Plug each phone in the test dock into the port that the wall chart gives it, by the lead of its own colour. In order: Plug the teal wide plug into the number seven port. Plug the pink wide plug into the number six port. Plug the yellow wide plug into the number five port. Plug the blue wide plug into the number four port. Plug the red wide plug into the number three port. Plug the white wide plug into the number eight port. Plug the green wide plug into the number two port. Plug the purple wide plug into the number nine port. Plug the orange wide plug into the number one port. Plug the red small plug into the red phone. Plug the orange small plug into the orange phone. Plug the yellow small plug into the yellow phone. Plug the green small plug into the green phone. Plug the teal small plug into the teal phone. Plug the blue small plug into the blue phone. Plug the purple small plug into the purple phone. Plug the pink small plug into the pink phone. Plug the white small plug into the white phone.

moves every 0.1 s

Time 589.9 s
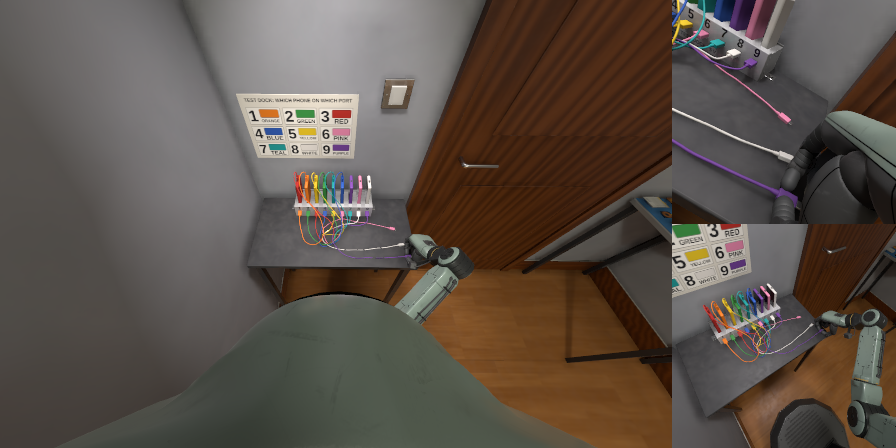C555 R569697349484599503502497600000t522542628i524569630m508554578r487551569e519663262

R518497500496500507500
R525501501494500509500
R527502501493499510500
R526503500493499509500
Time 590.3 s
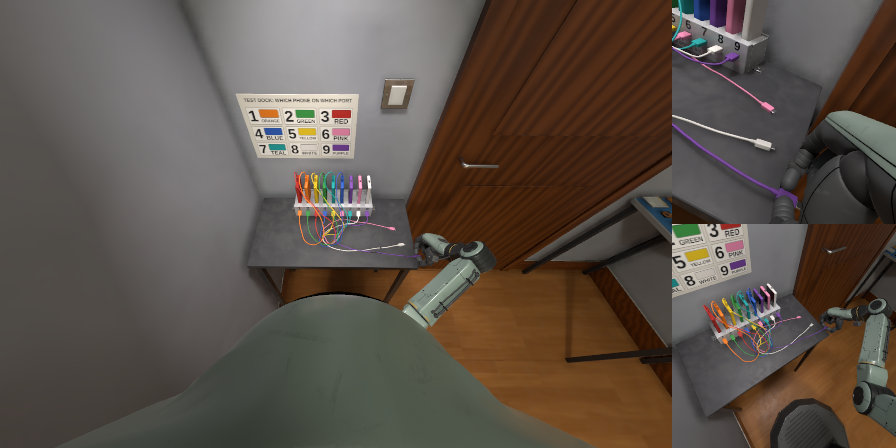C555 R579697348471595494501506600000t522542628i524569630m508554578r487551569e531658269

R519504500495500506500
R512506500497500504500
R505509499
R501510500
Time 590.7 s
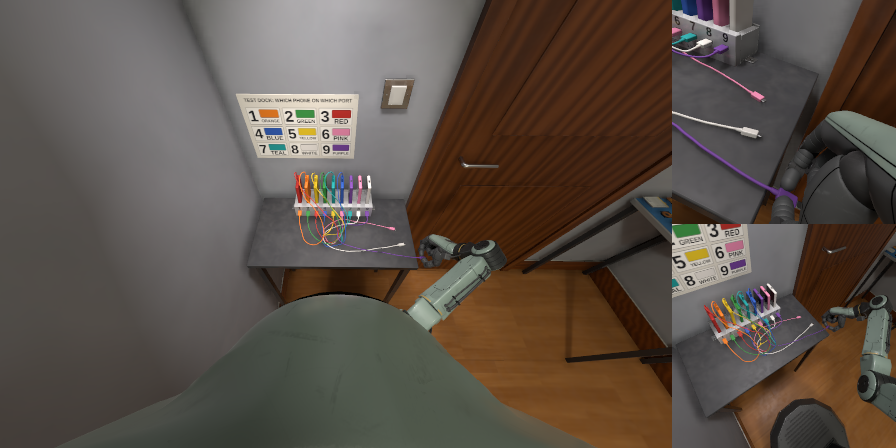C555 R583700348465593490500511599000t523542628i524569630m508554578r487551569e539654273

R500507500t500501500i500499500
R500502500t500499500i500501500
hold
Rt500499500i500501500
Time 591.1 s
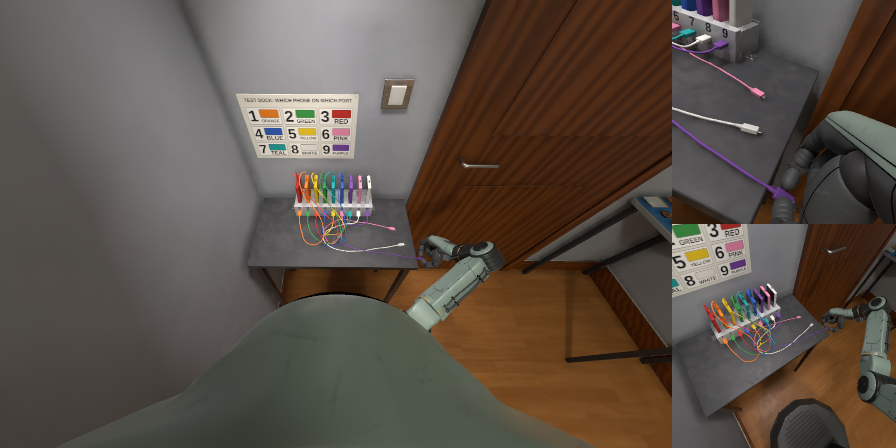C555 R584702348466593490500510599002t522541629i524570631m508554578r487551569e539654273

Rt500498500i500503500m500500501r500500501
Rt500496500i499505500m500500502
Rt500497500m500499505r500499504
Rt500499500m500499506r500499506
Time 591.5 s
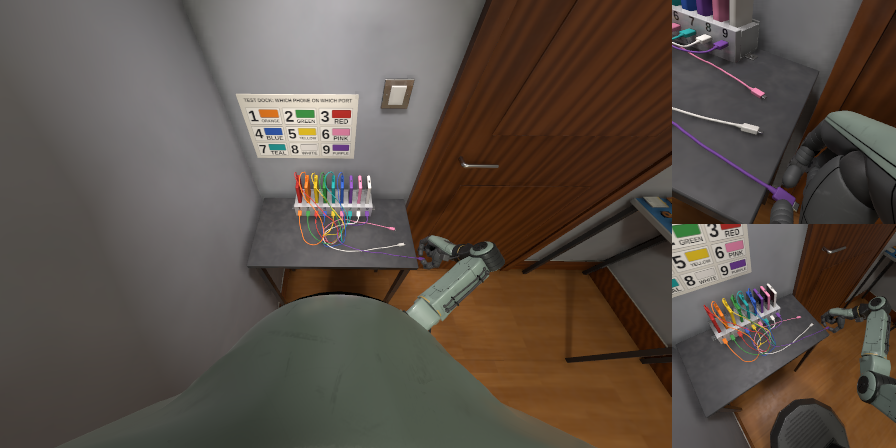C555 R584702348466593490500510599007t522538629i524574631m508553582r487550572e538654273

Rm499500507r500499506
Rm499500506r500499505
Rr500499504
Rm500500502
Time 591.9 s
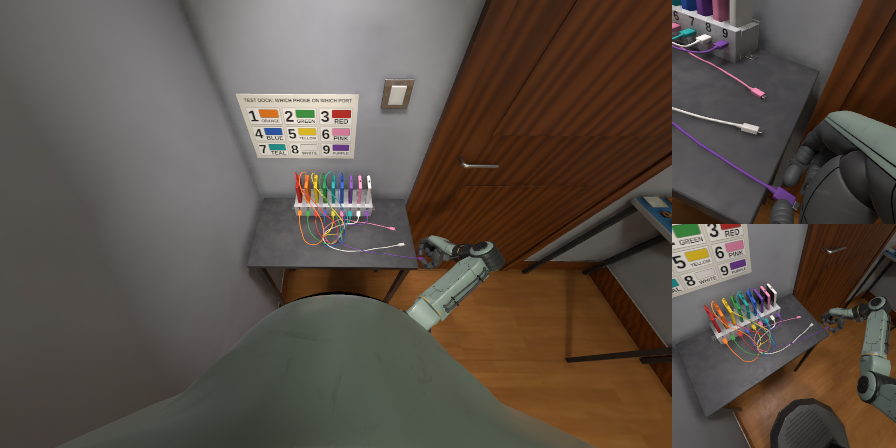C555 R583702348466593490500510599007t522538628i524575631m508552588r487548579e538654273

Rm500500501
hold
R500500500500500499500m500500501
R499500500500500492500
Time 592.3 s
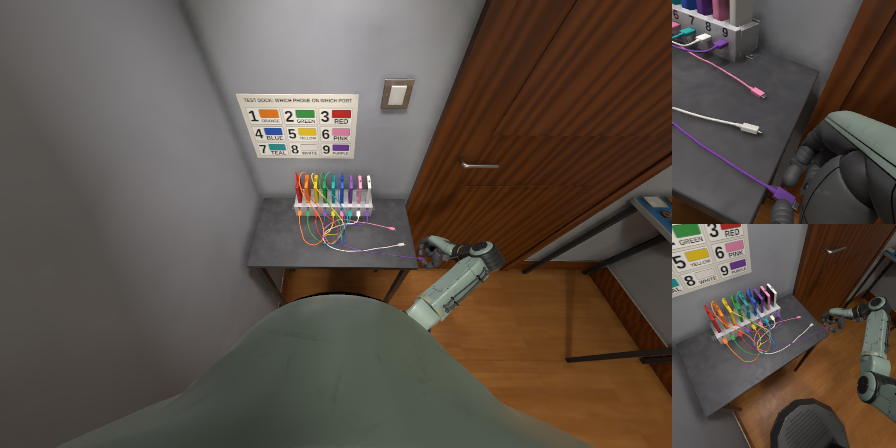C555 R584702348468594490501510599006t522538628i524575631m508552589r487548579e538654273

R498500500500500485500
R498499500500500482500
R498499500500500481500
R498500500500500481500
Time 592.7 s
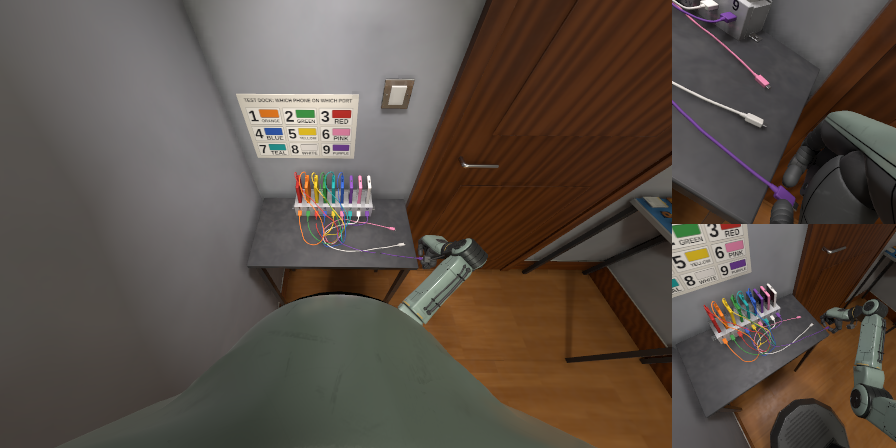C555 R584702348495599490504510599006t522538628i524575631m508552589r487548579e529659269

R498500499500499481500
R498500499500499481500
R498500500500500481500
R498500500501500482500
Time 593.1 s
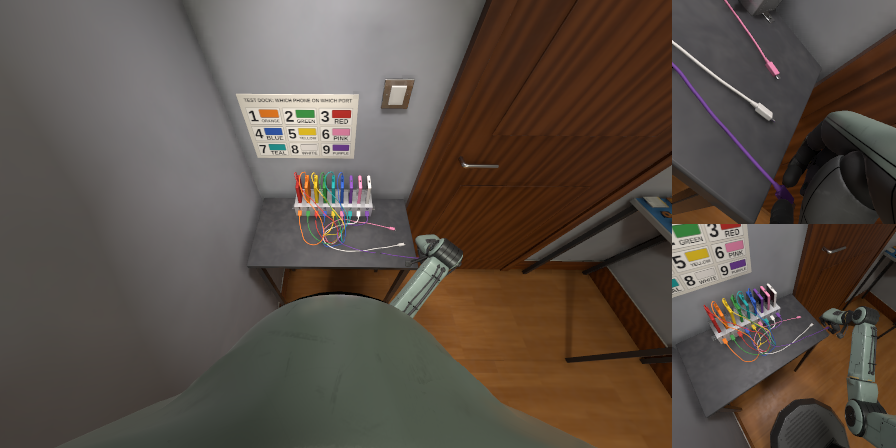C555 R585701348523597490506509599006t522538628i524575631m508552589r487548579e518663264

R498500500501500482500
R498501500500500481500
R498501499500500481500
R497500499500499481500
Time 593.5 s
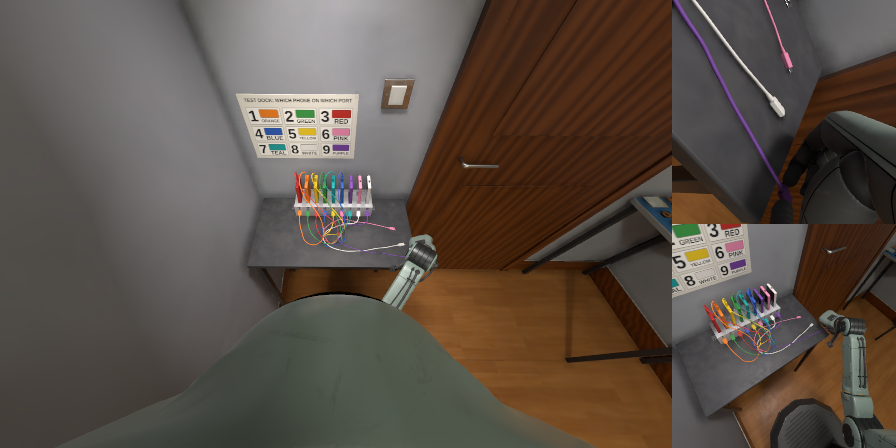C555 R585701347549586490508507599006t522538628i524575631m508552589r487548579e509665257

R497501500500499481500
R498501500500500481500
R499501500500500481500
R498501500500500481500
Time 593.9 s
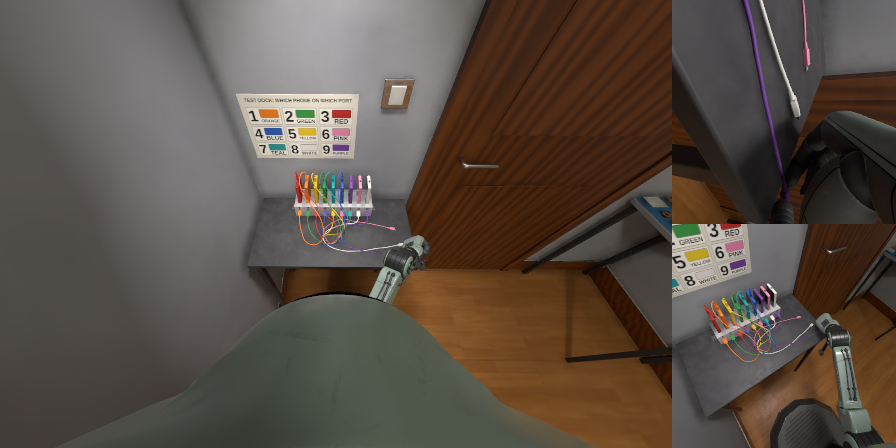C555 R585700347572569490510505599006t522538628i524575631m508552589r487548579e502667250

R498501500500500482500
R498501499500500489500
hold
hold
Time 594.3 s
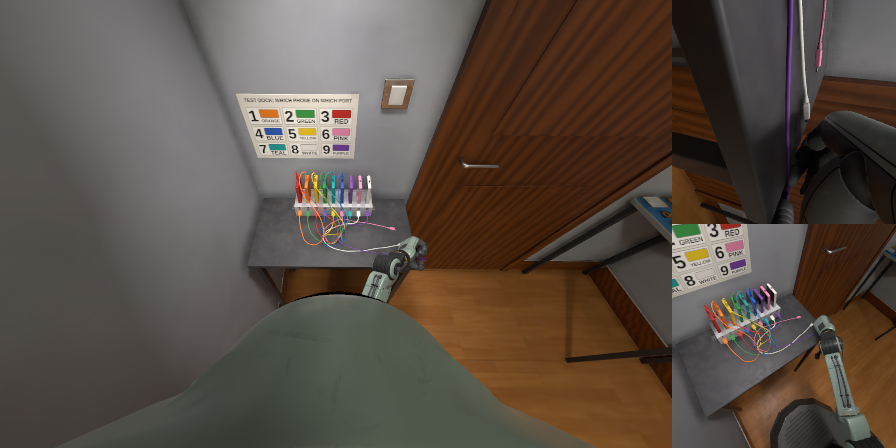C555 R585700347581558489510504599006t522538628i524575631m508552589r487548579e500667247

Rt500501500i500498500
Rt500504500i501495500
hold
Ri501495500
Rt500503500i501495500
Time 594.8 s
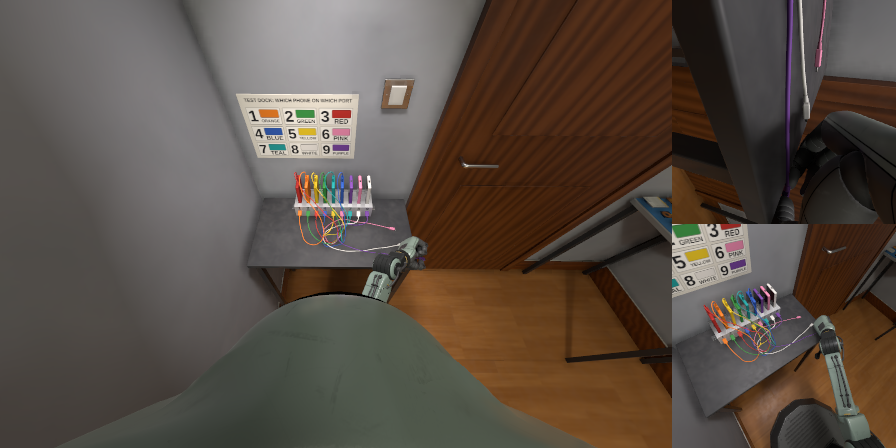C555 R585700347580558489510504599001t522541629i524571631m508552589r487548579e500667247

Rt500499500i500498499
Rt500501498i500497497m500500497r500500497
R500500500500499500500m500500496r500500496
Rt501504499i501497499
